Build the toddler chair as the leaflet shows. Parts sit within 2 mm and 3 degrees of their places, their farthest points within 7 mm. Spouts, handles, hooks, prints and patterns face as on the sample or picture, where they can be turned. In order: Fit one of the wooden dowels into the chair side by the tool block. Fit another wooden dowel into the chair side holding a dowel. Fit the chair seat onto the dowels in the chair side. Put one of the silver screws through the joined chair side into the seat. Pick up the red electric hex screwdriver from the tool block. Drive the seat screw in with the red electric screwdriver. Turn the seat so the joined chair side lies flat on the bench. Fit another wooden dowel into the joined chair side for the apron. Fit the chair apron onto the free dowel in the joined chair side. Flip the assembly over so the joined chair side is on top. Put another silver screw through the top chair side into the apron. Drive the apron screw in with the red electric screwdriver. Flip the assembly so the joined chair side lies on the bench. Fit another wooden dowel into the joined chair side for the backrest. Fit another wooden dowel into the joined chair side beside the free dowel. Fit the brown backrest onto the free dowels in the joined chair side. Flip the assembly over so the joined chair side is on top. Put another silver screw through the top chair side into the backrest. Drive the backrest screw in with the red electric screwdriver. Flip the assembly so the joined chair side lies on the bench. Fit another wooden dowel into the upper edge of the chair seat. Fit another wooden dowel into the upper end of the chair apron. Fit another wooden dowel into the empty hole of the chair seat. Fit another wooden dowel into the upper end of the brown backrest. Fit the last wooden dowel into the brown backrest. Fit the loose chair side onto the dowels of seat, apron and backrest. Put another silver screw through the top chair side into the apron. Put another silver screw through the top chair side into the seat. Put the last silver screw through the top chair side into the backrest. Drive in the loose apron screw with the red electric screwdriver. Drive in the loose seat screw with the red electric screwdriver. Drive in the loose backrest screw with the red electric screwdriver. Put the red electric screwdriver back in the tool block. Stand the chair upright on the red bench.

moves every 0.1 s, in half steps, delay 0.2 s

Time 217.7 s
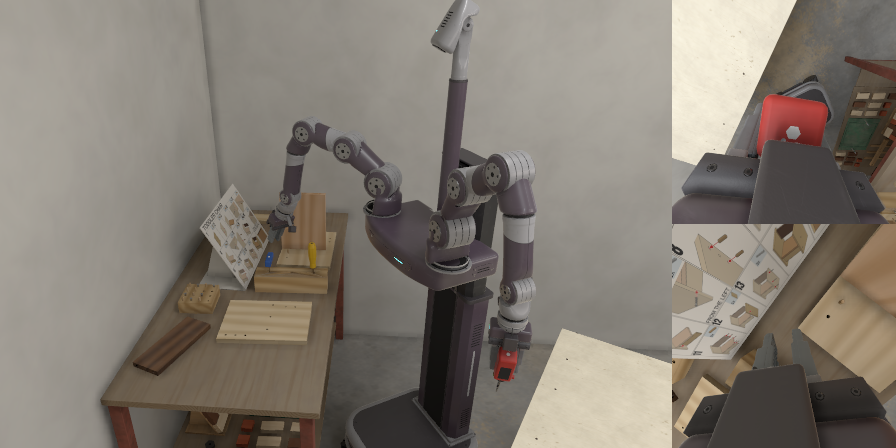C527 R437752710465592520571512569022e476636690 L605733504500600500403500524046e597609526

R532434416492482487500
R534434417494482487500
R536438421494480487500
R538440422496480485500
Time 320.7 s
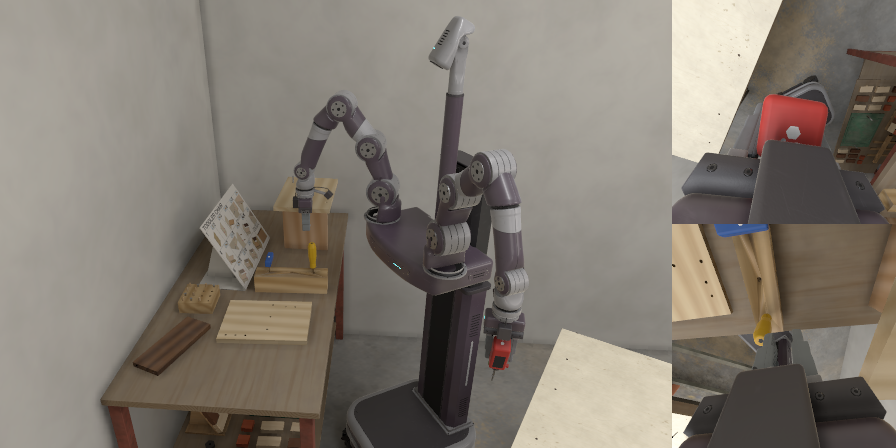C527 R473728689500600499499501600022e505611680 L606734518500600500403500524046e594616548

R499448502e507454497 L500446500e497452508
R499452502e506456499 L500450500e499456504
R500460500e500460500 L499458502e500460500
R502462501e497460501 L501460503e500460500
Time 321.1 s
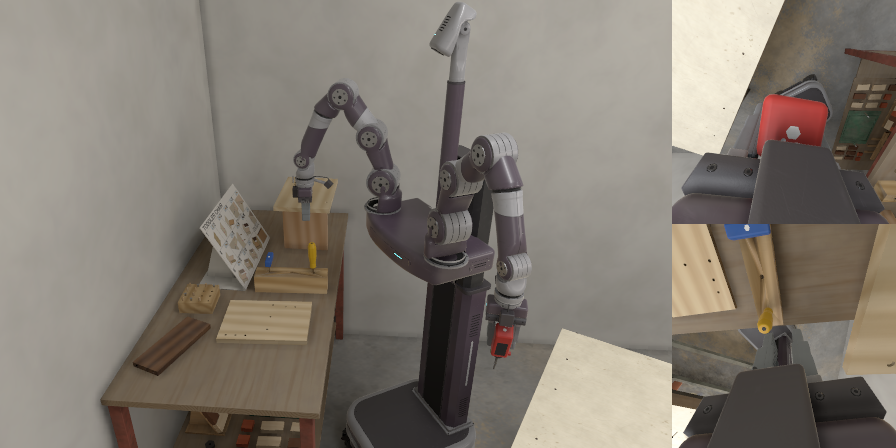C527 R473719689500600499499501600022e506602680 L606725518500600500403500524046e594606549

R501460503e500458500 L501456503e500458500
R499458502e500458500 L500454500e499456502
R499460502e498460499 L499458502e500460500
R500458500e500460500 L499456502e499460502
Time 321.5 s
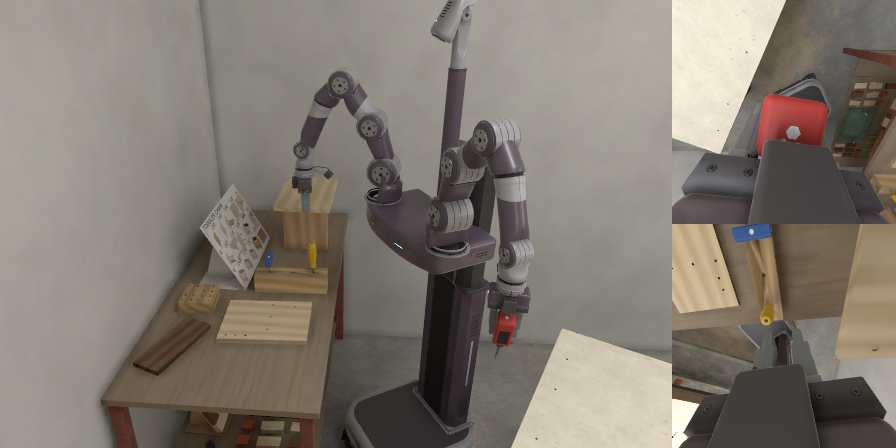C527 R473709689500600499499501600022e506593680 L606715518500600500403500524046e594597549

R500460500e500460500 L500458500e500460500
R501460503e500460500 L502458501e500460500
R501462503e499460502 L501458503e500460500
R499460502e498460499 L499458502e499460502
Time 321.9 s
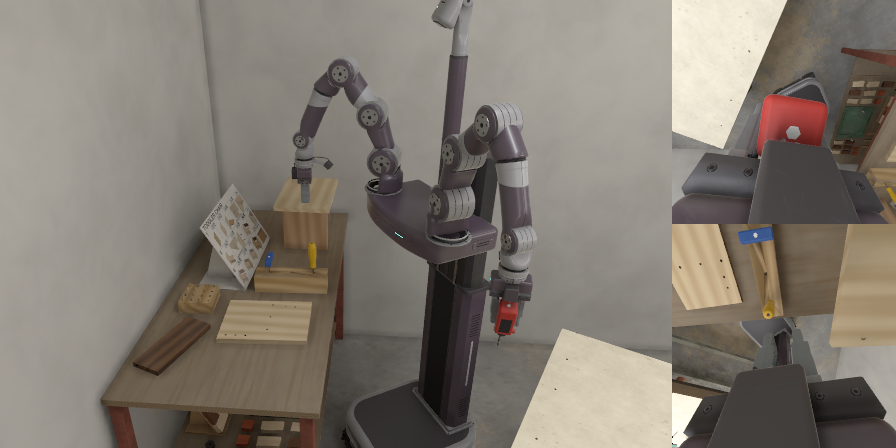C527 R473700689500600499499501600022e506584680 L606706518500600500403500524046e594588549

R499460502e500460500 L499458502e499460502
R500460500e500460500 L500458500e499460502
R500460500e500460500 L500456500e499458502
R502460501e500460500 L502456501e499458502
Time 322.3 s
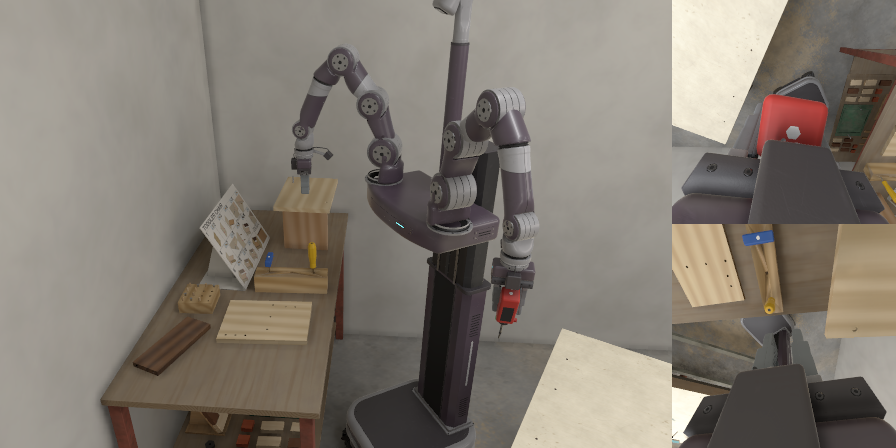C527 R473691689500600499499501600022e506575680 L606697518500600500403500524046e594579549

R501460503e500460500 L502456501e499458502
R499460502e500460500 L499458502e500460500
R499462502e498462499 L499460502e500460500
R499468502e494464501 L499466502e502464497
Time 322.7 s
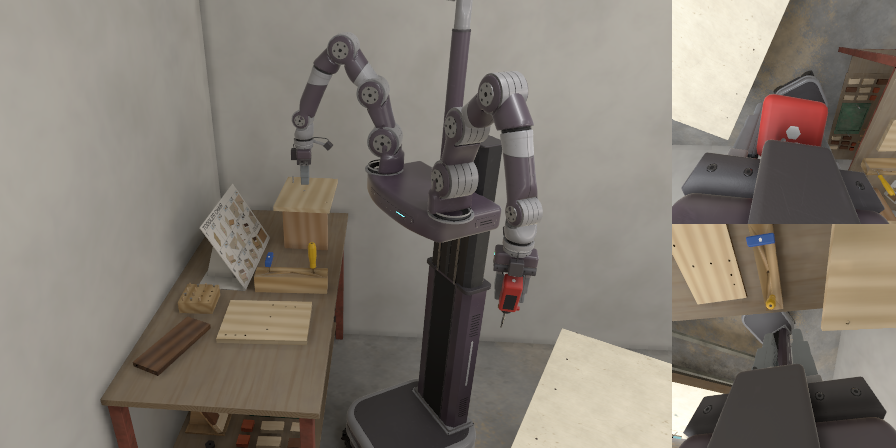C527 R473682689500600499499501600022e506566680 L606688518500600500403500524046e594570549

R502478501e491470503 L499474502e503472492
R502488501e494484501 L500484500e502484494
hold
L501496503
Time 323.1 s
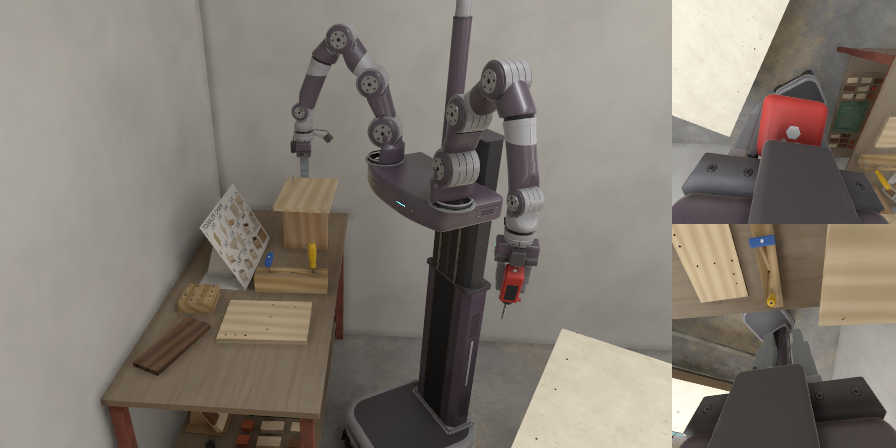C527 R473676689500600499499501600022e505558680 L606682518500600500403500524046e594563548

L501496503
hold
hold
B500499496
B499497483
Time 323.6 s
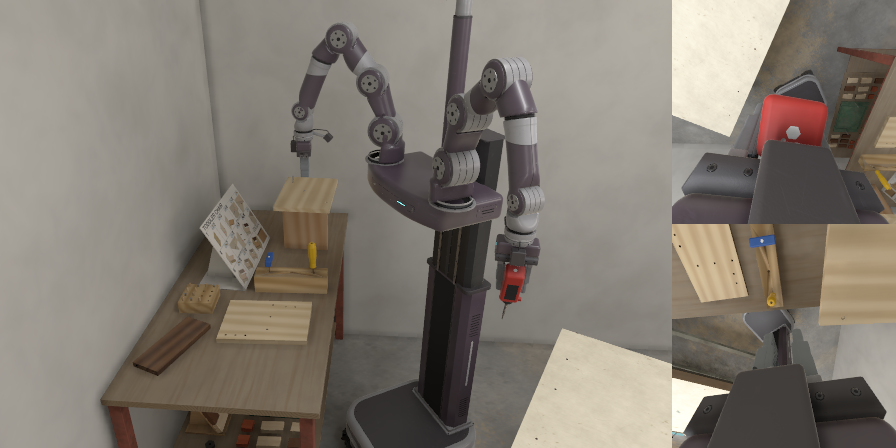C527 R473676689500600499499501600022e504558681 L606682518500600500403500524046e594563548

B497494466
B495492451
B495490441
B495489436
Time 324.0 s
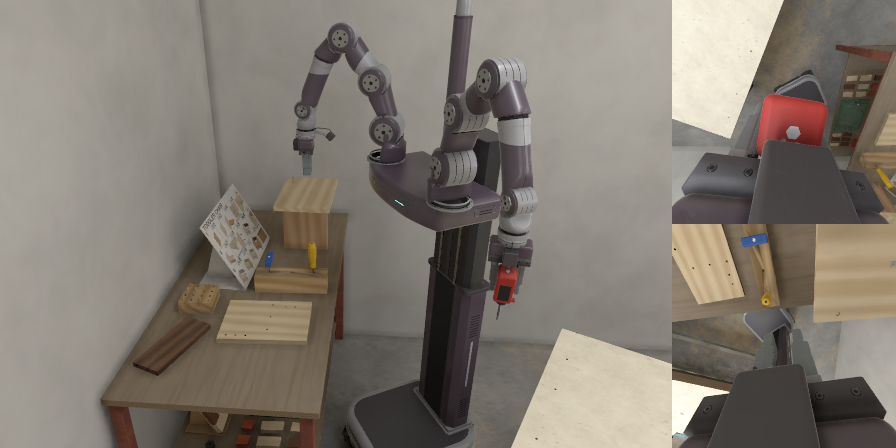C527 R476676695500600500504500600022e507558686 L600682517500600500404500529046e590562548

B494489438
B495491445
B496493457
B498496474
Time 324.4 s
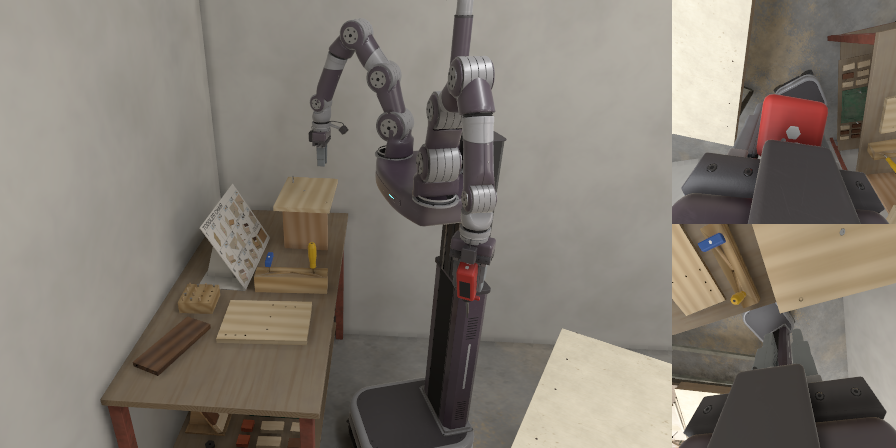C527 R489676718500600499522501597022e518558702 L578682520500600500412500547046e574562552

B499498488
B500497487
B499494472
B499492456
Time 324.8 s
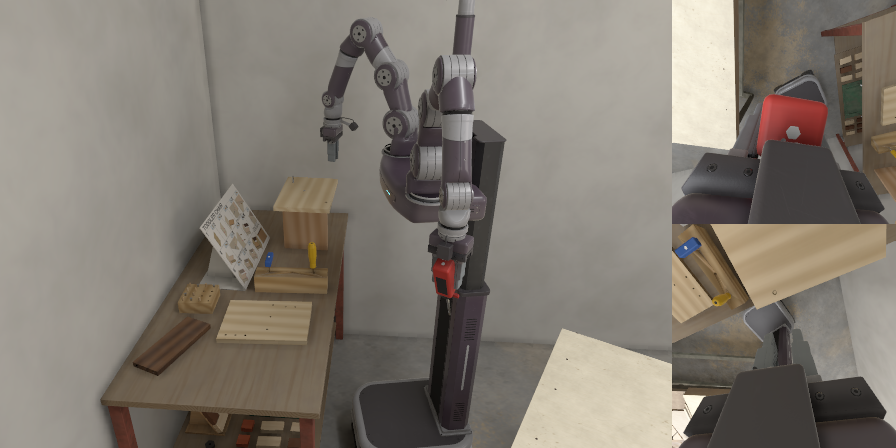C527 R497676728500600499531501595022e525558709 L568682523500600500416500555046e566562555

B499490444
B498488437
B498487437
B498489442
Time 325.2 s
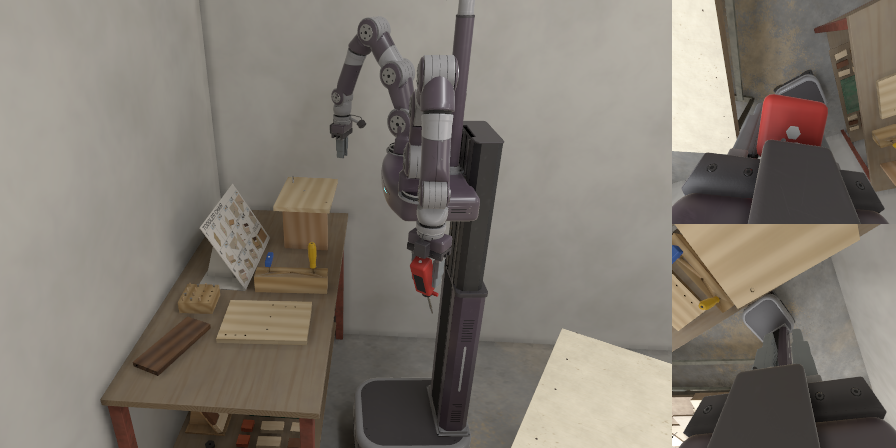C527 R508676739500600500542500591022e533558718 L553682527500600500423500564046e556562560

B499491453
B499494468
B500497486
B500498489
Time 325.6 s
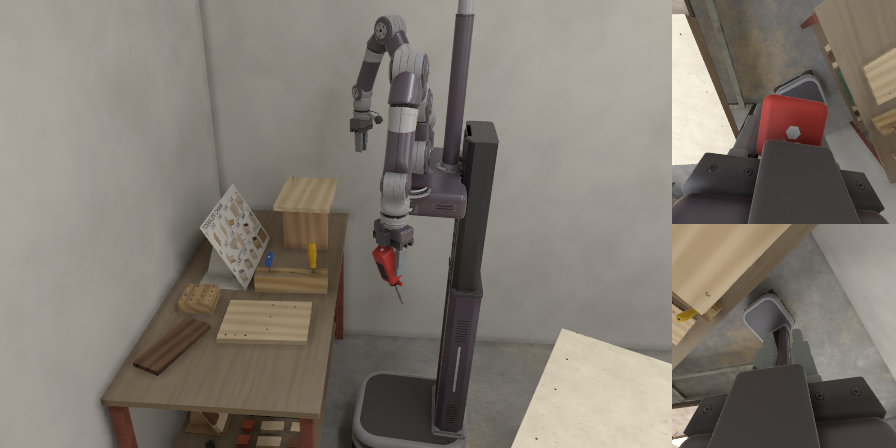C527 R527676755500600499558501582022e548558730 L534682539500600500436500577046e542562570

B500496477
B500492460
B501489447
B501488439
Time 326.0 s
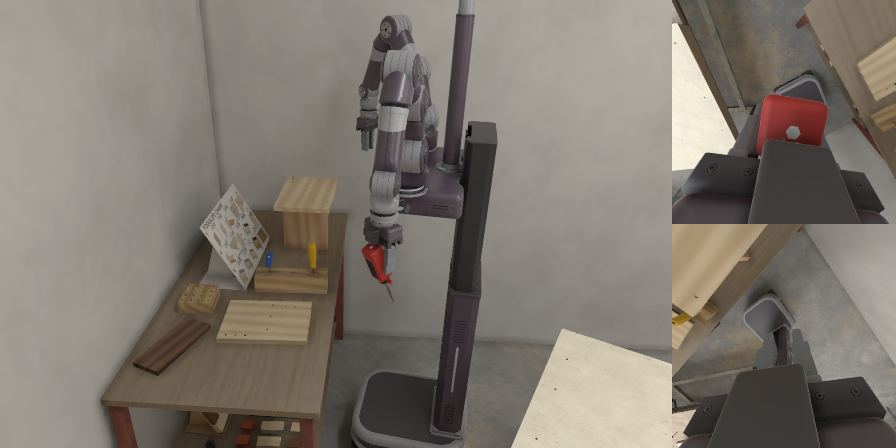C527 R533676758500600500562500578022e552558733 L528682542500600500440500580046e538562573

B501488437
B501488441
B501490450
B501493463
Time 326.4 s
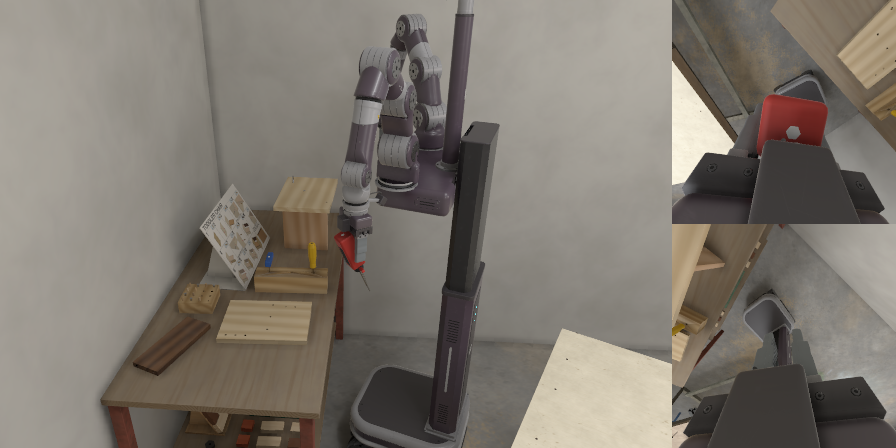C527 R551676769500600499573501568022e568558741 L512682556500600500453500588046e525562586

B500496480
B500498489
B502497482
B504495466
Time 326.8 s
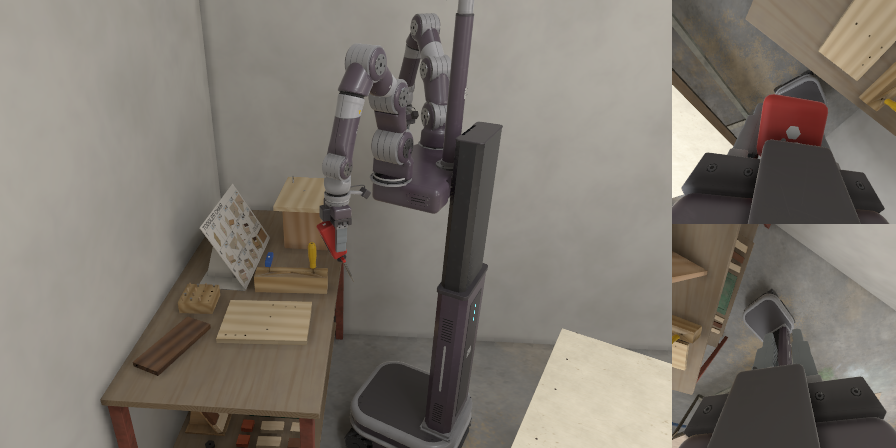C527 R568676776500600499582501557022e579558744 L500682570500600500466500594046e519562596

B506492451
B507491441
B507490436
B507490438
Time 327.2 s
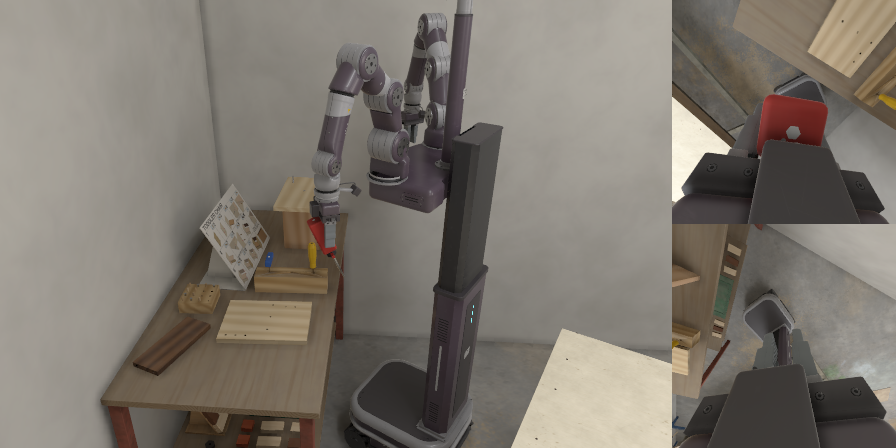C527 R579676777500600500587500549022e587558746 L491682579500600500475500597046e512562605

B506491446
B504493459
B502496476
hold
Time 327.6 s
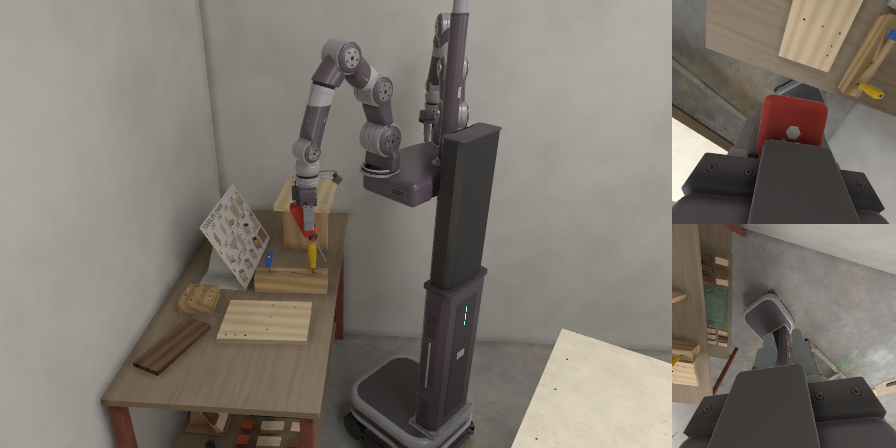C527 R600676782500600499595501532022e602558749 L478682603500600500494500600046e503562623

hold
hold
hold
hold
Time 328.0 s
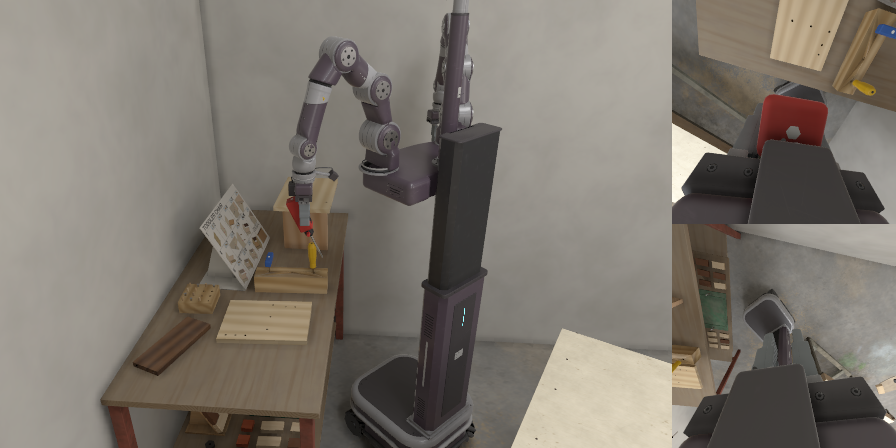C527 R606676782499600499596501528022e606558749 L476682608500600500498500600046e502562627

hold
hold
hold
hold
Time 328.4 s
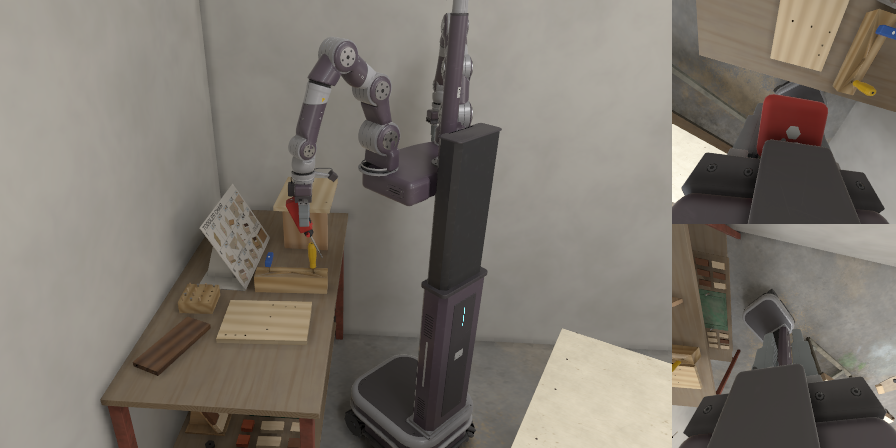C527 R605676782500600500596500528022e606558749 L476682608500600500498500600046e502562627

R496508507504504501500
R492520516509508501500
R485536531516512501500
R477548542522514503500
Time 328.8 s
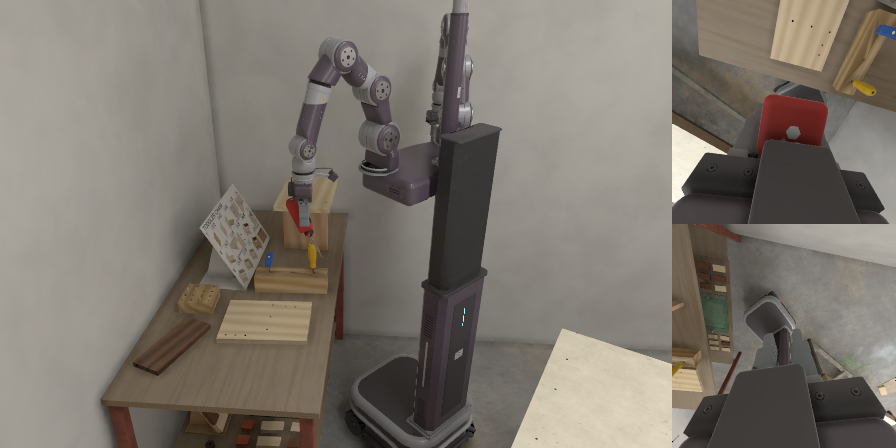C527 R604677783499600502597500526022e606558749 L476682608500600500498500600046e502562627

R473548544524510504500
R472542542523504506500
R473538537521502504500
R478532529518502505500
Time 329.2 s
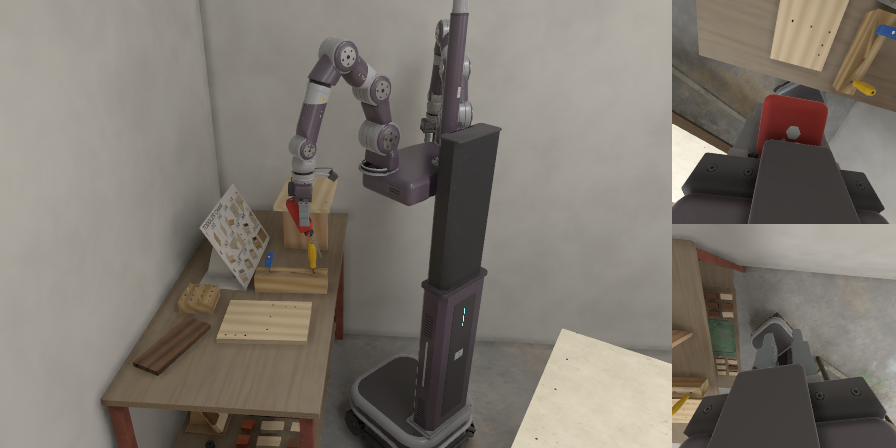C527 R599687791498599517598499518022e603564758 L476682608500600500498500600046e502562627

R488516514e501540448
Re506528437
Re507526432
R499502502503500499524
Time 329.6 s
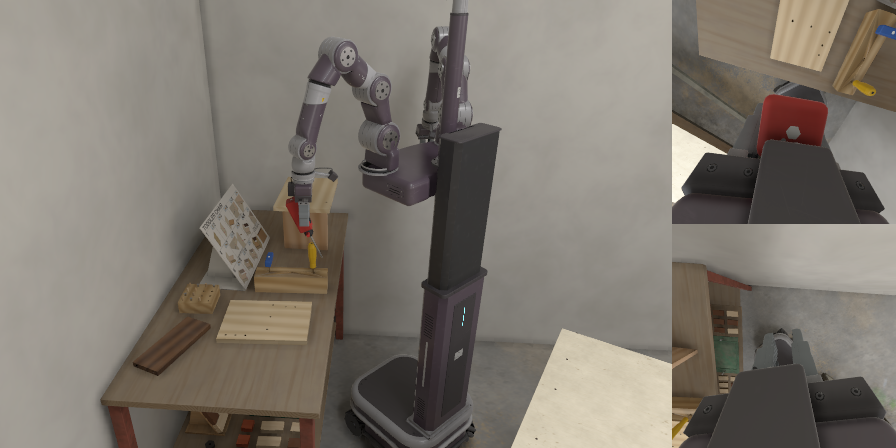C527 R596693796496596526599499517022e600571762 L476682608500600500498500600046e502562627

R480526523515496503500
R456552548529492507500
R436562556536496514500
R424560553537502524500
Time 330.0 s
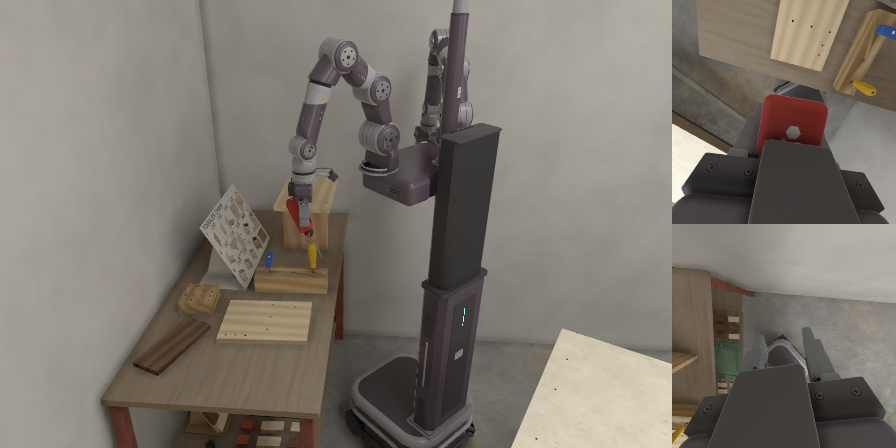C527 R593697799495594534598499519046e599573764 L476682608500600500498500600046e502562627

R413554541531508537500
R406546526523512549500
R400540510513512557500
R394534497507508562500
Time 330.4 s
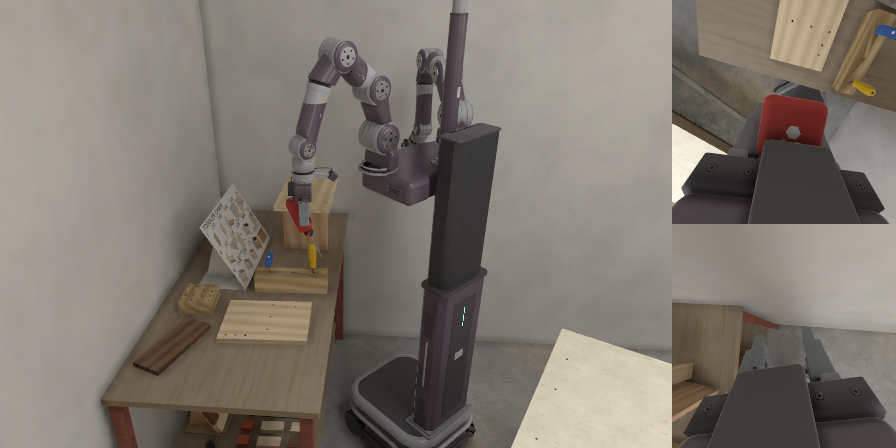C527 R575709810478581555597515516046e590592774 L475682608500600500498500600046e502562627

R391530483501502563500
R391526473495496562500
R395522459491490561500e503582427 Le500498500
R397516449486484560500
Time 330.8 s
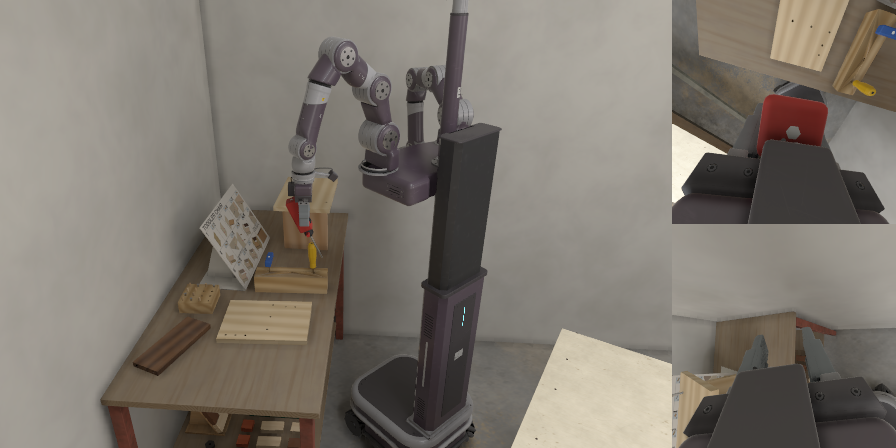C527 R552717809449563559582555512046e582610777 L476682608500600500498500600046e502562627

R396510426481478564500
R408508422480474559500
R419508420480470556500
R428504414479468553500
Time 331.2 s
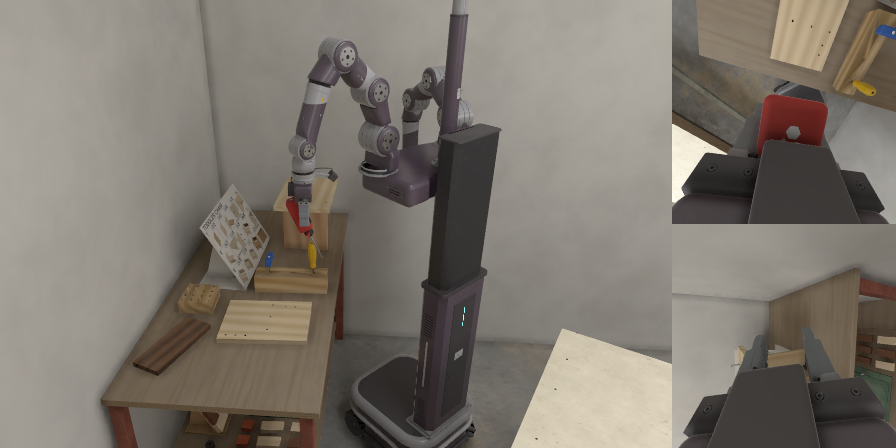C527 R529721797420540546549586512046e579627768 L476682608500600500498500600046e502562627

R443500416481468547500
R457498424484472542500
R474496442487478530500
R487496462492484519500
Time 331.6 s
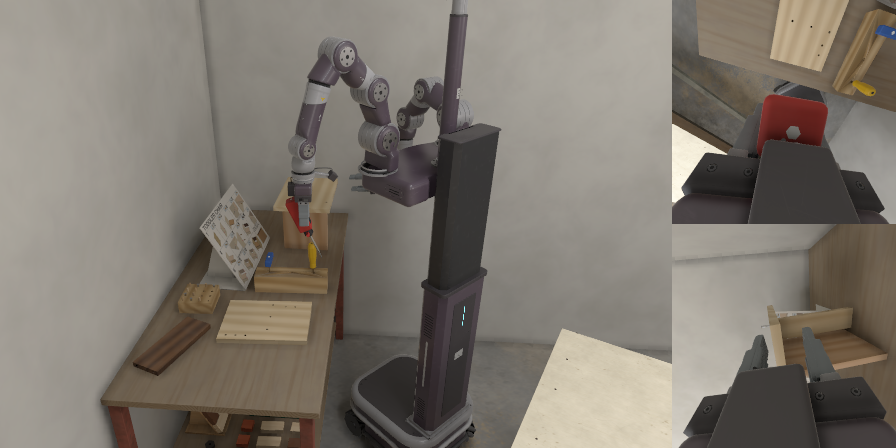C527 R514722780403512522513599505046e574645765 L475682608500600500498500600046e502562627

R496498481496492509500
hold
hold
R502500501
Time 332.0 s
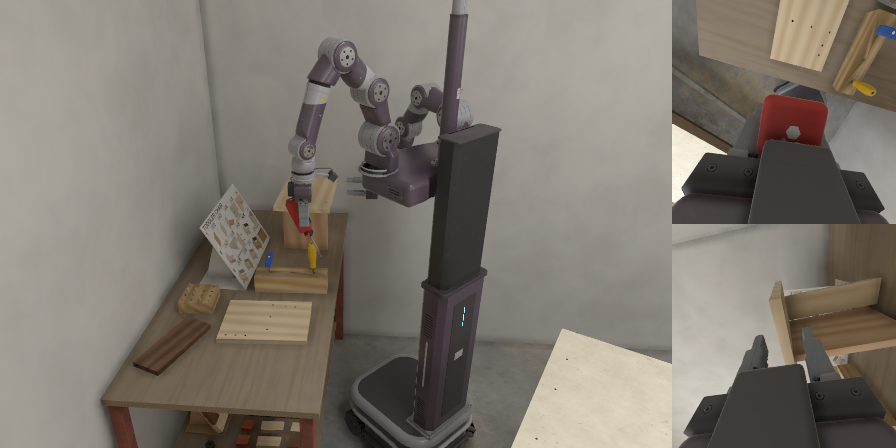C527 R511721772401501513501600500046e572653762 L475682608500600500498500600046e502562627

hold
R500498500
R494496501
R482494502501498503500
R466494504
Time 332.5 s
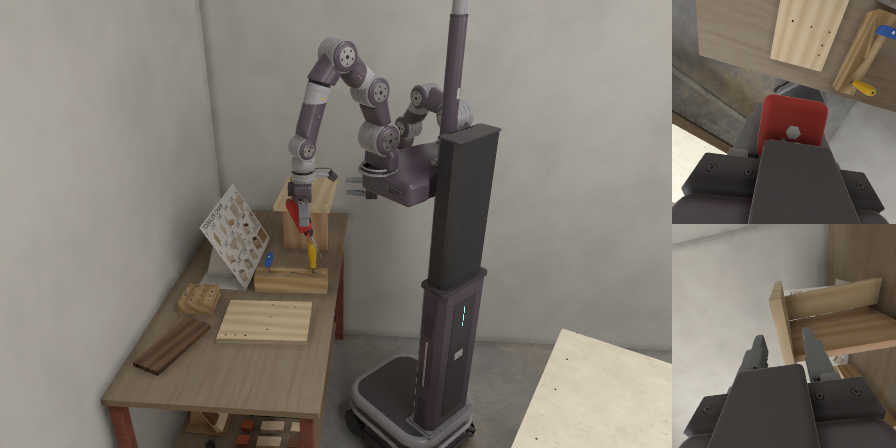C527 R511721772401501513501600500046e572653762 L475682608500600500498500600046e502562627

R454494508
R441494509500498500500
R437496508
R440496508
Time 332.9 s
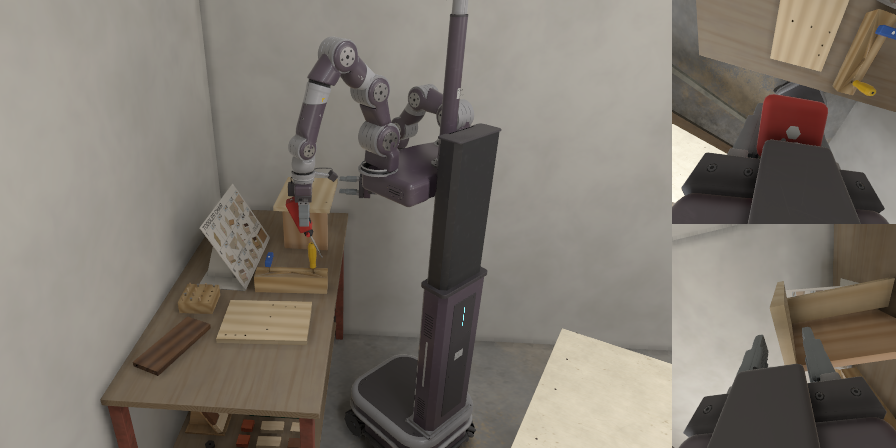C527 R504720774401499512499600500046e567653760 L475682608500600500498500600046e502562627

R448496506
R462498503
R476498503
R489498502
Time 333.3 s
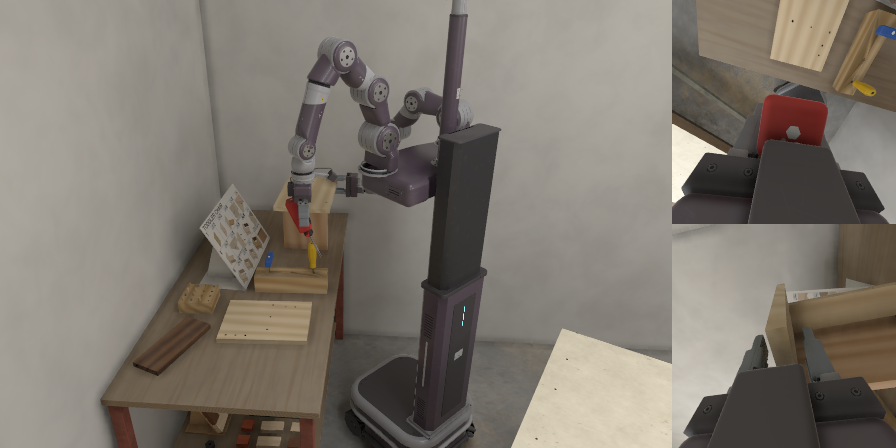C527 R489720775401499511499600500046e561655757 L475682608500600500498500600046e502562627

R496498502
R499498502
hold
hold
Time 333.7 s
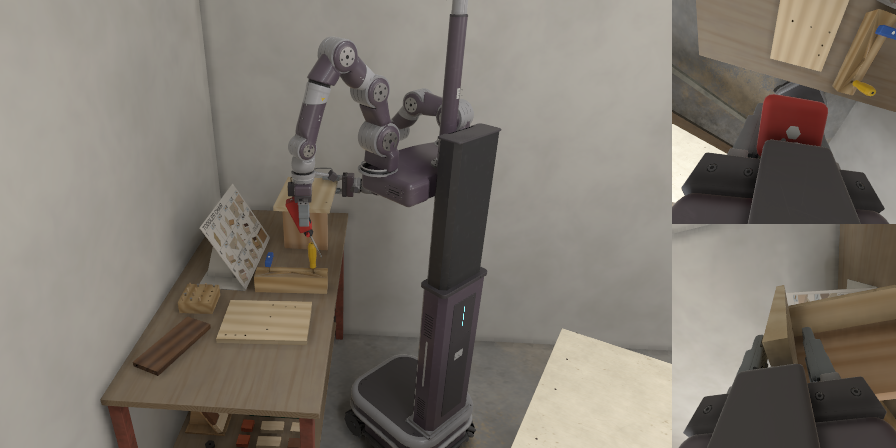C527 R485720776401500511500600500046e559655756 L475682608500600500498500600046e502562627

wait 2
R506498499
R507496500
R506496499
hold
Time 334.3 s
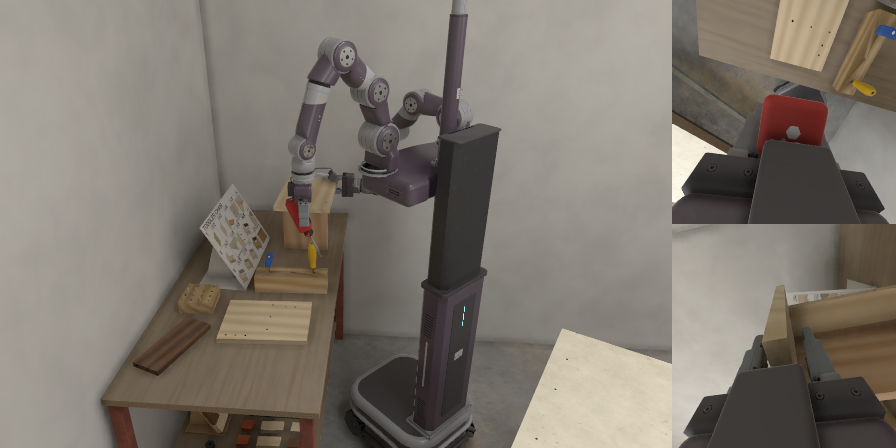C527 R486720776401500511500600500046e559655756 L475682608500600500498500600046e502562627

hold
R504498501500500500460
R504498501500500500460
R504498501499500502460
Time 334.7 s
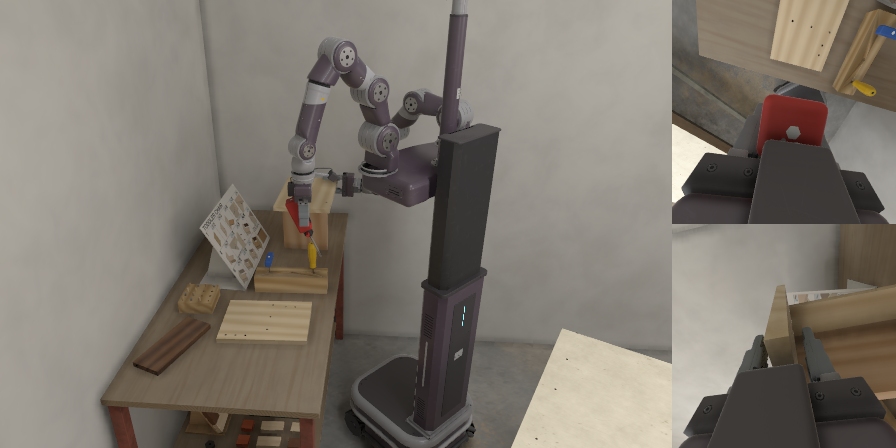C527 R486720776401500511500600500046e559655756 L475682608500600500498500600046e502562627

R502496501499500502490
R500496500499500502490
R501496498499500502490
hold
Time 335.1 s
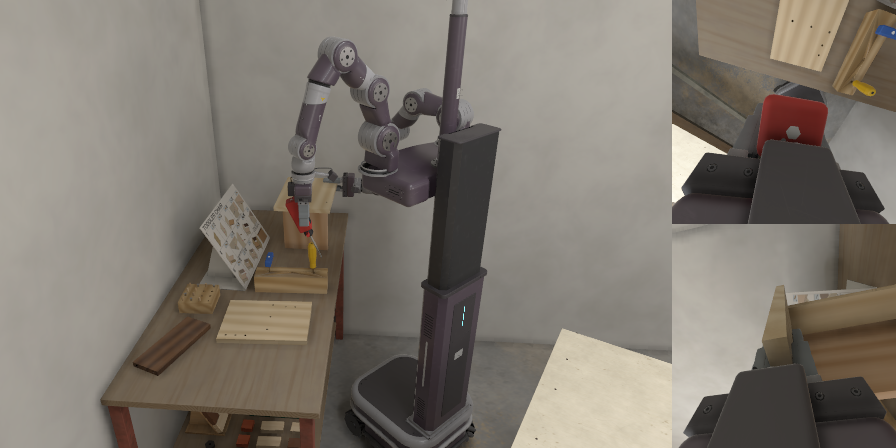C527 R486720776401500511500600501022e559655756 L475682608500600500498500600046e502562627

hold
hold
hold
L502496511
L501494527501504503500
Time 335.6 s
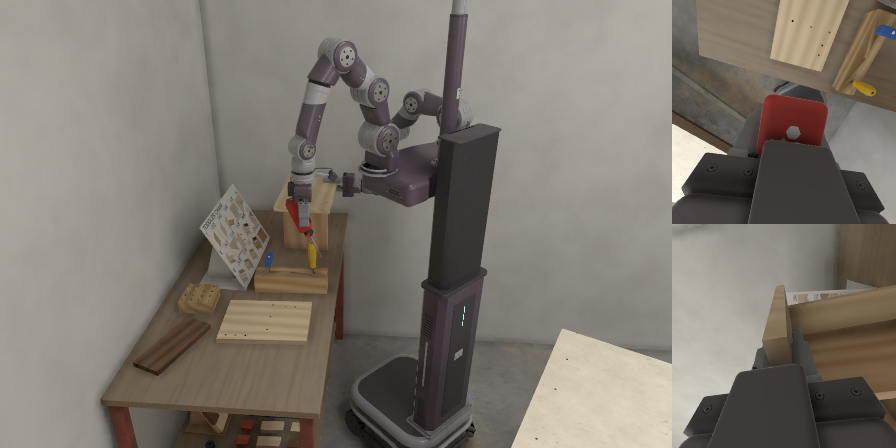C527 R486720776401500511500600501022e559655756 L475682608500600500498500600046e502562627

L497492551501508506500
L495490573503510507500
L491490593504512508500
L490490606504514508500
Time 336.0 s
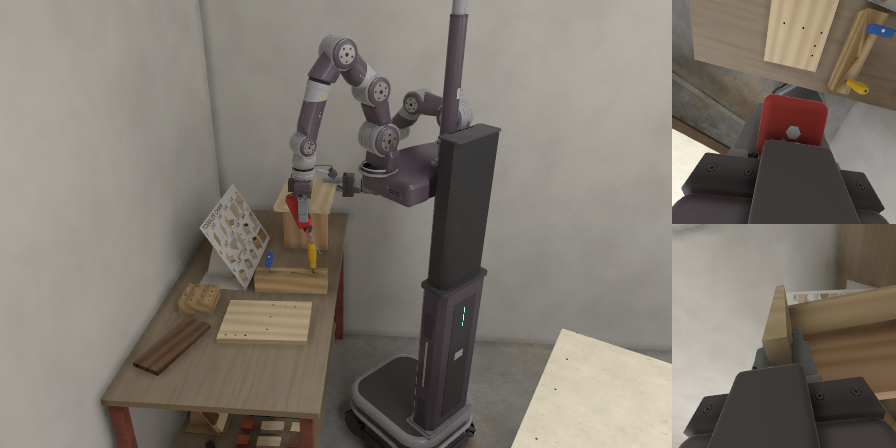C527 R486720775401500511500600501022e559655756 L474681616498600500502500600046e502561631

L489488610504514508500
L489486610506514509500
L489488610506516509500
L489488610507516507500
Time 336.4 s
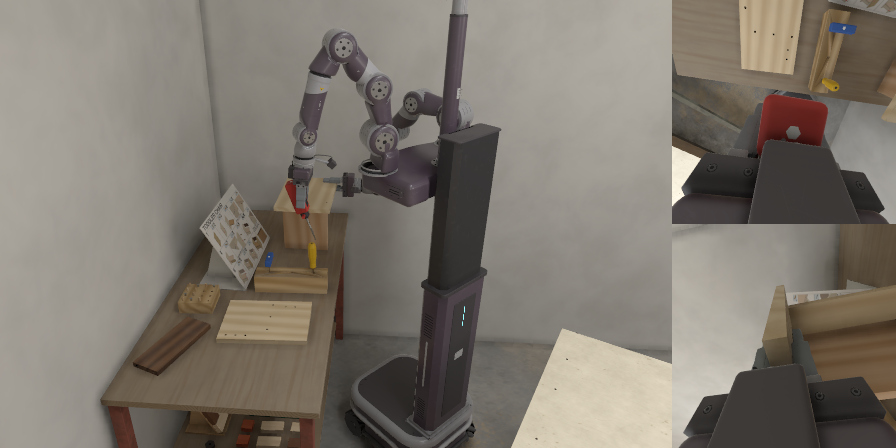C527 R486720776401500511500600501022e559655756 L471680640492600502512499599046e503559643

L489486610507516507500
L486484611508514510500
L485484613508514510500
L487484614506516509500
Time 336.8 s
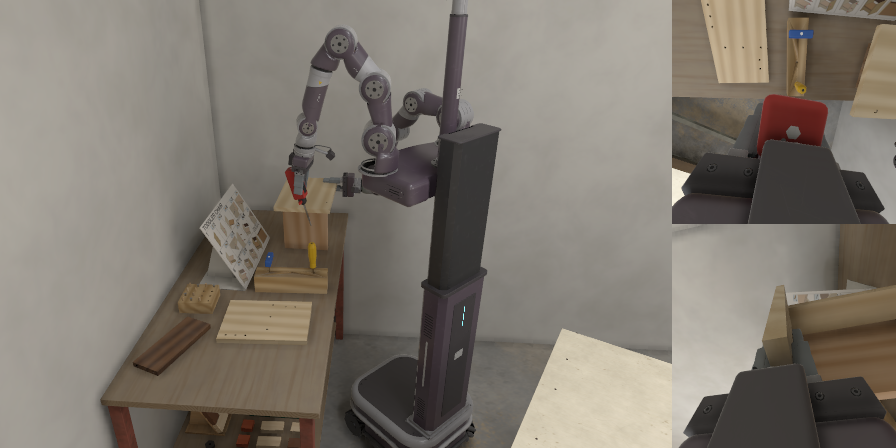C527 R486720776401500511500600501022e559655756 L468678664487599507524497597046e504558654

L487484614506516509500
L489486615506516509500
L489486615506516509500
L489484615506516509500
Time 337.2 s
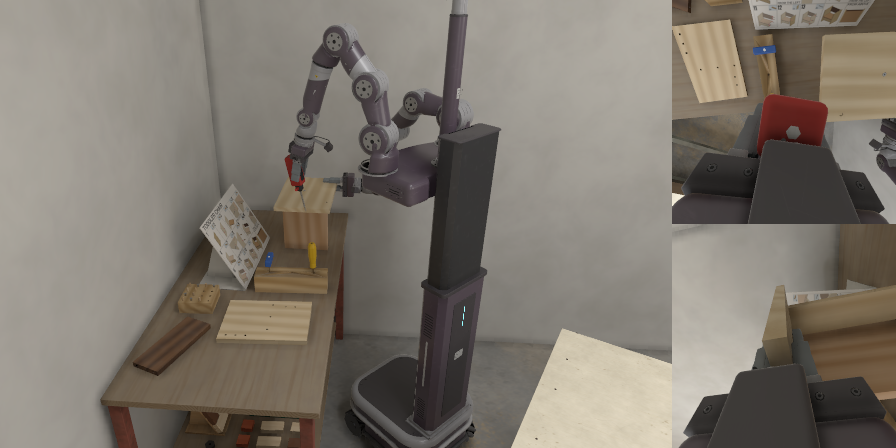C527 R486720776401500511500600501022e559655756 L465676688482598511535496594046e504558665

L490486616506514509500
L490486616506514509500
L491488614506516509500
L490488613506516509500
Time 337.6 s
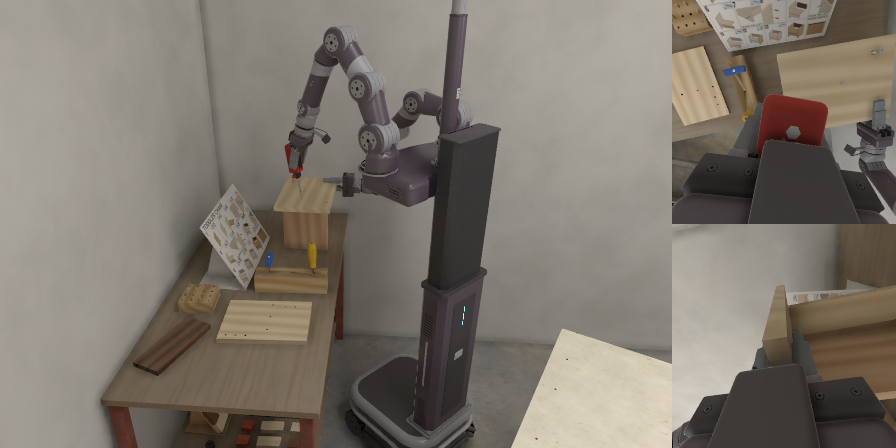C527 R486720776401500511500600501022e559655756 L462674713477596516545496589046e504560676

L488488612506516509500
L488486612506516509500
L488486612506516509500
L489488610506514509500
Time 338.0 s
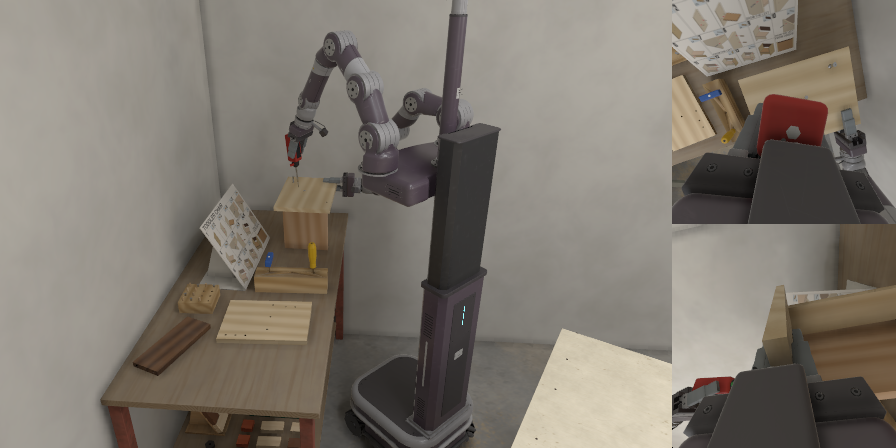C527 R486720776401500511500600501022e559655756 L459673738474594522555497583046e504565687

L489492603506514509500
L491496590504512508500
R501496498 L493504565506510506500
L496510543504506505500
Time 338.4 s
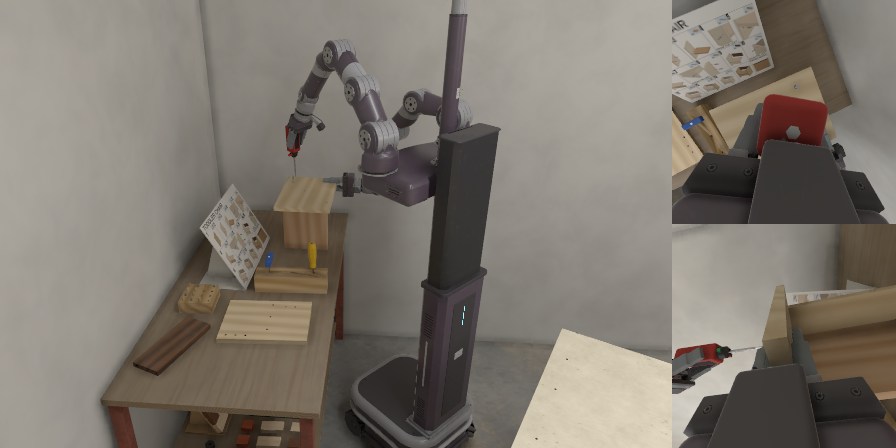C527 R486720776401500511500600501022e559655756 L456672762471592527564498577046e503573699

L498510521
L501508506502502501500
hold
hold
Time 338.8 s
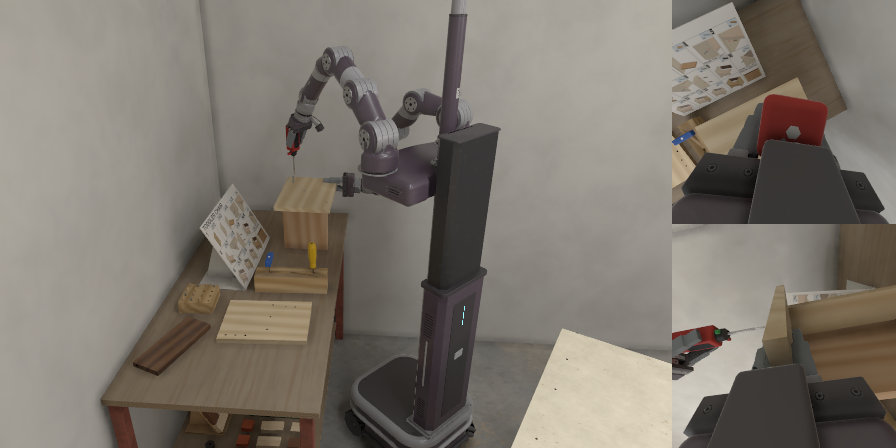C527 R486720776401500511500600501022e559655756 L455674770470591529567498575046e502579705

hold
hold
hold
L503496495
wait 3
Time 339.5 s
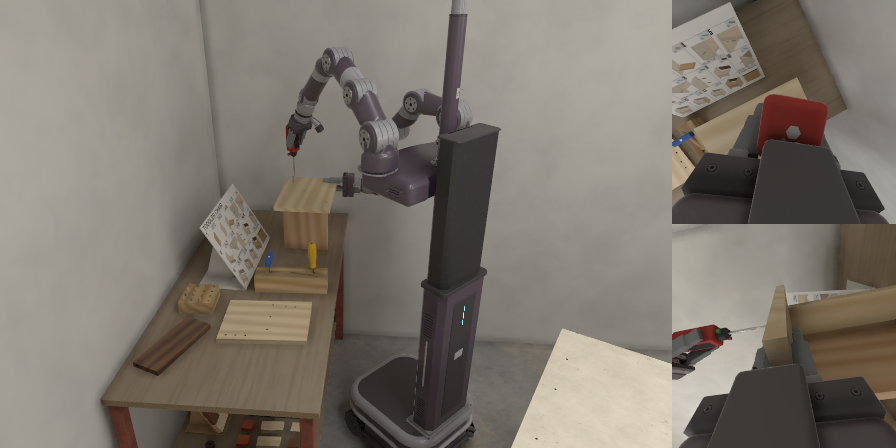C527 R486720776401500511500600501022e559655756 L455675770470591530567498574046e502580705

L501496498
L501496503
L500496507
L500496507
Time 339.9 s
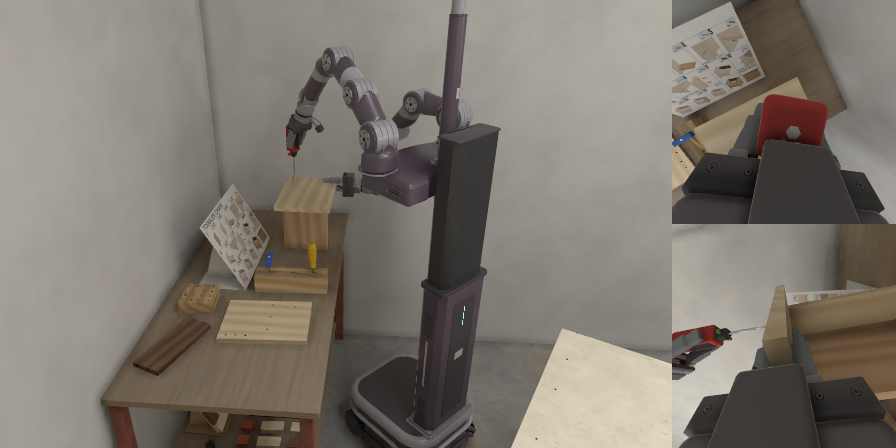C527 R486720776401500511500600501022e559655756 L455675770470591530567498574046e502580705

L500496507
hold
L502496501
hold
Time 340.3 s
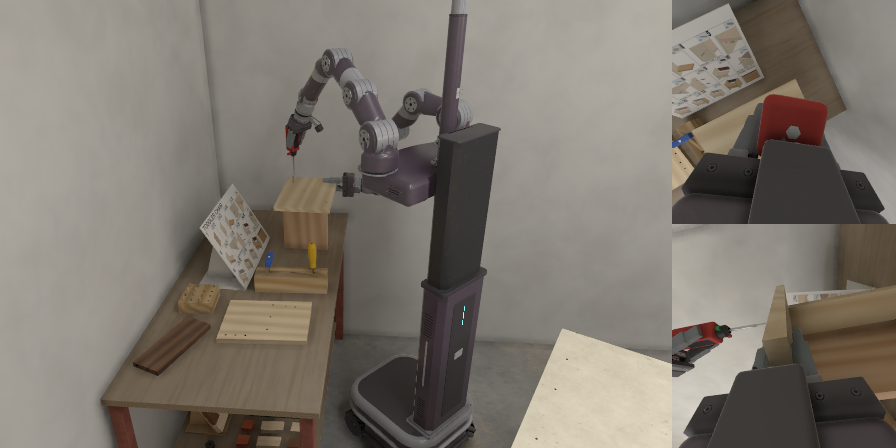C527 R486720776401500511500600501022e559655756 L455675772470591530567498574046e502581706

hold
hold
hold
hold
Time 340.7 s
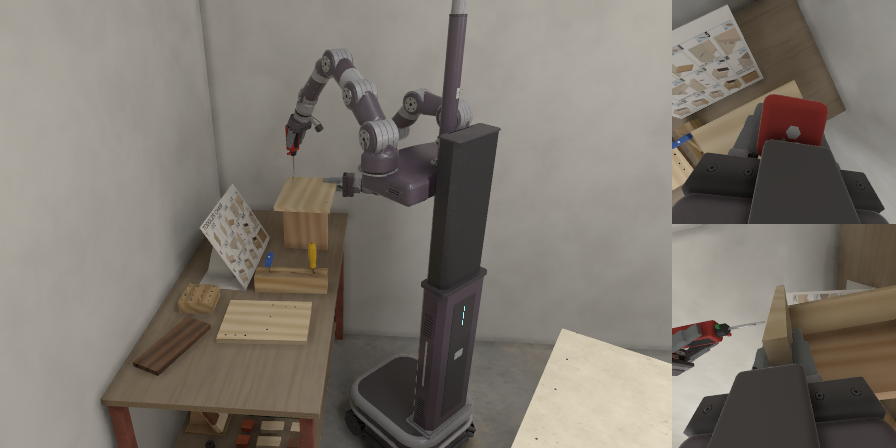C527 R486720776401500511500600501022e559655756 L455675772470591530567498574046e501582706

hold
L501496498
L501498498
L498502499
